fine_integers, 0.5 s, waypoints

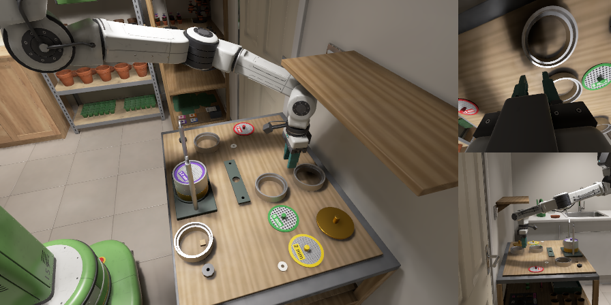R 892 -192 78, -1 0 -100, -30 -95 0, 32. Base. Camera 467 -651 658, 30 68 -67, 91 -42 -2
89235,-19159,7797,31033,-4802,-175,3241,0,0,0

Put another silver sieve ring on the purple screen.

94756,-20329,6627,31192,-3694,-5,3241,13,0,3
